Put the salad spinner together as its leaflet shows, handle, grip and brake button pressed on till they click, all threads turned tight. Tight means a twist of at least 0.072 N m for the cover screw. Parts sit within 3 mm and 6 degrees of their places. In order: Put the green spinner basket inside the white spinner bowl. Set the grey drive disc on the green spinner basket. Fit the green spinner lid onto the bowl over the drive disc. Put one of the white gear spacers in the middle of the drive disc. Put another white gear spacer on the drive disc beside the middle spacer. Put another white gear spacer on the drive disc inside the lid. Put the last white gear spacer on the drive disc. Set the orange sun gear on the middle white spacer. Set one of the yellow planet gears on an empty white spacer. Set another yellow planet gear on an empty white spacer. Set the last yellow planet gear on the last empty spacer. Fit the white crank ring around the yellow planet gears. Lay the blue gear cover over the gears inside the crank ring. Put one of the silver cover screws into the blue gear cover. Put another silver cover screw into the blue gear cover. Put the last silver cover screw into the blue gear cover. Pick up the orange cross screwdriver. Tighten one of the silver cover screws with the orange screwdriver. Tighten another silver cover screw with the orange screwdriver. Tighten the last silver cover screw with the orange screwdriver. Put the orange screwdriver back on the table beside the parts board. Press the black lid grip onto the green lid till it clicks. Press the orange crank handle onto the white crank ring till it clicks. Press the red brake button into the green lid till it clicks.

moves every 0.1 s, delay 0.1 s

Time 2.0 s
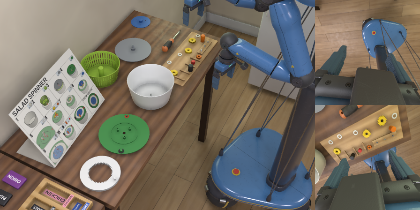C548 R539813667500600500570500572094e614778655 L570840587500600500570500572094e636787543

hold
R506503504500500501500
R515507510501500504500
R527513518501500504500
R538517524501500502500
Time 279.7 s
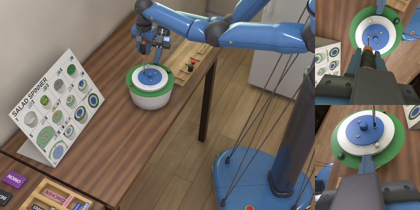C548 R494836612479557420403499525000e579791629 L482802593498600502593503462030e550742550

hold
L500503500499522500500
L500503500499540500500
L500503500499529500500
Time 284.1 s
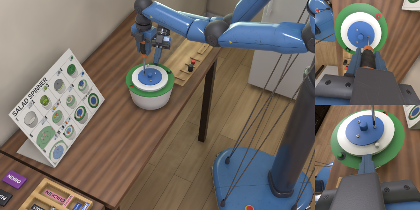C548 R494836612479557420403499525000e579791629 L482801592499600500404499529030e551742550

L499504501500467500500
L499507501500491500500
L499506501500512500500
L499503500500525500500
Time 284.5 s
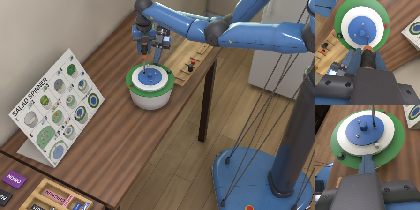C548 R494836612479557420403499525000e579791629 L482802592499600501400499493030e550742550

L499503500499530500500
L499503500499529500500
L499503500500519499500
hold
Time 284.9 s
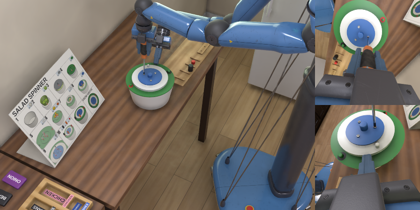C548 R494836612479557420403499525000e579791629 L482802592499600500405499532030e550741550

hold
L500503500500501500500
hold
hold
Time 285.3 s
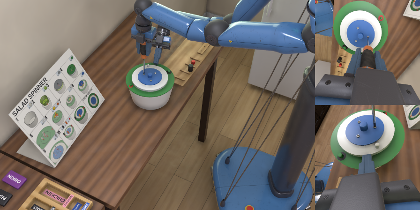C548 R494836612479557420403499525000e579791629 L482802592499600500406499535030e551742550

L499503500499522500500
L499503500499539500500
L499503500500529500500
L499503500500511499500
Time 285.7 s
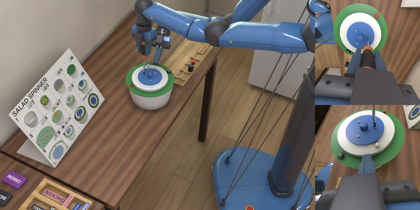C548 R494836612479557420403499525000e579791629 L482802592498600500423498564030e551742550

hold
L500503500
hold
hold
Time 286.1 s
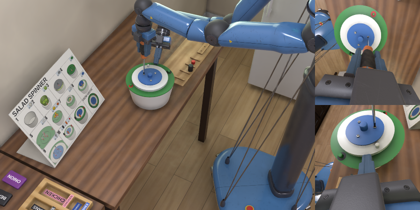C548 R494836612479557420403499525000e579791629 L482802592498600500426499567030e550742550

L499503500500522500500
L499503500499540500500
L499503500499529500500
L500503500500511499500
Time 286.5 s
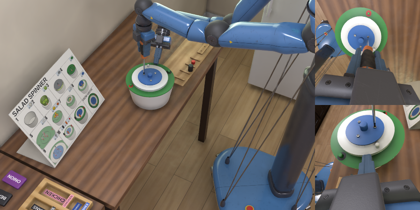C548 R494836612479557420403499525000e579791629 L482802592498600500453499588030e551742550

hold
L500503500
L500503500500504500500
L500503500499522500500
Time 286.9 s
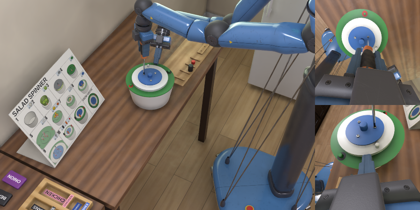C548 R494836612479557420403499525000e579791629 L482802592498600501457499590030e550742550

L499503501499537500500
L499503500499528499500
L499503500500511499500
hold
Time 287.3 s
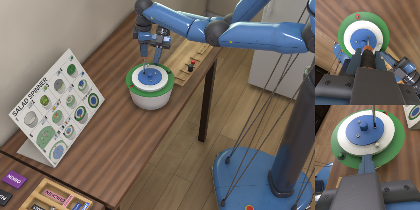C548 R494836612479557420403499525000e579791629 L481802592498600500493499600030e550742550

hold
L500503500499522500500
L499503501499540500500
L499503500499529500500
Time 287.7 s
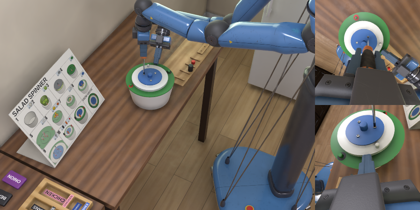C548 R494836612479557420403499525000e579791629 L481802592497600501515500599030e550742550

L500503500500511500500
hold
hold
L499503500499522499500
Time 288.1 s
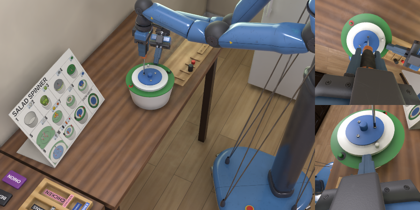C548 R494836612479557420403499525000e579791629 L481802592497600501532500595030e551743550

L499503501499540500500
L499503500499529500500
L500503500
hold
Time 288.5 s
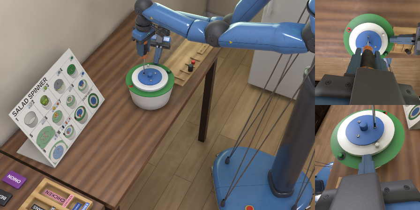C548 R494836612479557420403499525000e579791629 L481802593497600501564501577030e551742550

hold
L499503500499522500500
L499503500499540500500
L499503500499530500500
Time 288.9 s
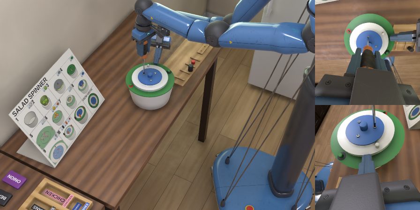C548 R494836612479557420403499525000e579791629 L481802593497600501579501561030e551742550

hold
hold
hold
hold
L499503500500497499500
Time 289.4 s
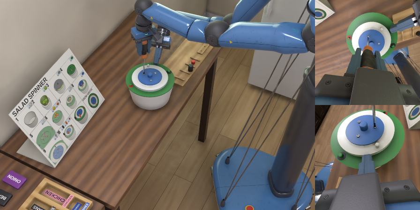C548 R494836612479557420403499525000e579791629 L481802593497600501588502547030e551742550

L499502500500493499500
L500497500
R500504499 L500492500
R501497499 L500491500
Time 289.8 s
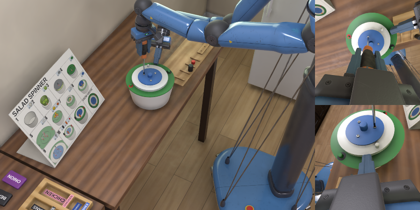C548 R494836612479557420403499525000e579791629 L481801593498600501585501553030e551742550

R501488499500500500540 L499492500500498501500
R500474496498500505540 L502492498503492503500
R502463492495500511540 L507491497507486505500
R504455489493501516540 L512490494510480506500
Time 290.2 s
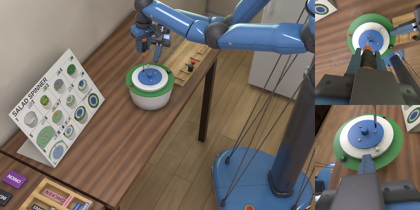C548 R494828611477554419403495525000e583793627 L481798592495600504580502559030e554751548

R504449487493501518540 L514489493513475507500
R504447487492501519540 L514489493516473507500
R503446487492501520540 L514489493518471506500
R503451489493502518536 L512489493518473504500
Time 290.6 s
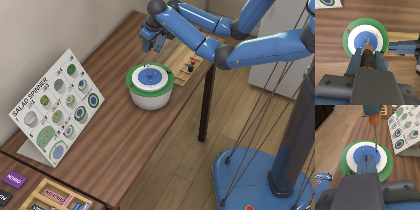C548 R496806606463537415408473528018e591796624 L488793590479596520552493585030e565770540

R502462492494502514500 L509491495515479503500
R499477490495501510500 L506495497511486502500
R494492484 L503498499505493500500
R490501478
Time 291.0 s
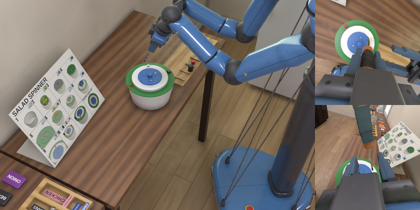C548 R496793601455523413415458533046e594797622 L492790588468589531527477593030e571777535

R487505475
R487506475
R488505478
R492503483500500500460
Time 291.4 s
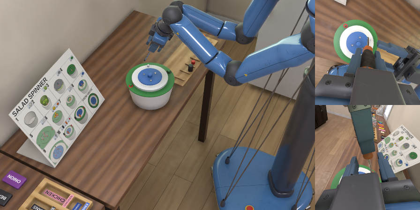C548 R491794592456522413415458533046e592797620 L491790588468590531527477594030e570777535

R497501492500500500460
R500499499500500500460 L501499500
R501499501500500500460
hold
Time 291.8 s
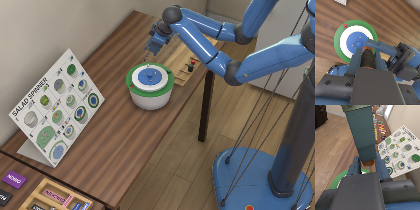C548 R489795587456523413415459533026e591796619 L491790588469590531527477594030e570777535

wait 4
L500499500500500501500
R501500500
hold
hold
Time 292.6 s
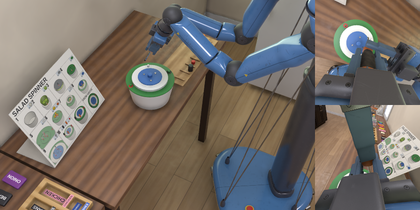C548 R489795587456522413415458533026e591796619 L492790588468590531527477594030e570777535

L499500500500500501526
hold
hold
L500499500
L501500500500500500500
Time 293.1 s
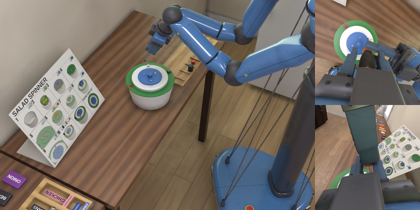C548 R489795587456523413415459532026e591796619 L491790588468589531527477594056e570777535

hold
R503498506
R509495519
R514494528
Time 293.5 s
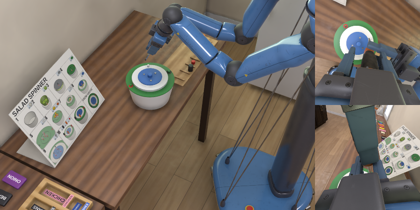C548 R490795591456523413415459533026e592796620 L491790588468589531527477593056e571777535

R516493530
R515496529501500499500 L499499498
R511504529504500496500 L496497493
R510515535508501492500 L494495488
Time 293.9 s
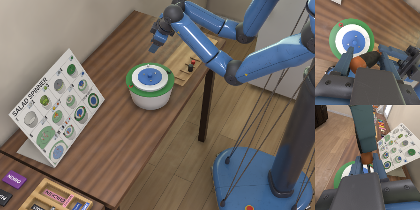C548 R495795601456527414414460531026e593797622 L493788590469589534529474592061e570777536

R510525544512502488500 L495494489
R510533547515503486500 L499494498
R510538550517504484500 L501496501
R512540551517504483500
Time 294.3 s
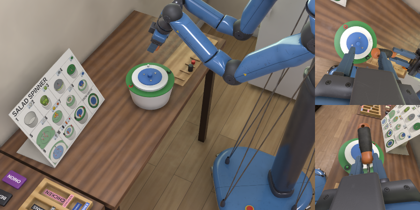C548 R499808621461552424408472528025e590795627 L491786588468589531527477593056e569776536

R512540551517504484500
R512540551518505484500
R512540552519505485500
R512540552519506485500
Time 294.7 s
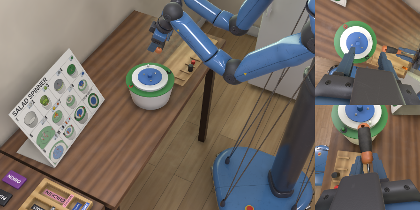C548 R504826644471578444405486529025e587793633 L491786588468589531527477594056e569776536

R512539552519506485500
R512538553519507486500
R512538554520507487500
R512538554520507487500
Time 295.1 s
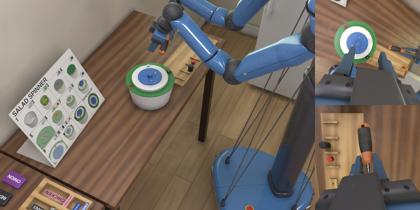C548 R509843667485594470407496536025e582790637 L491786588468589531527477594056e569776536

R513537552520507488500
R511535547518506490500
R508532537515505492500
R506528524511503495500
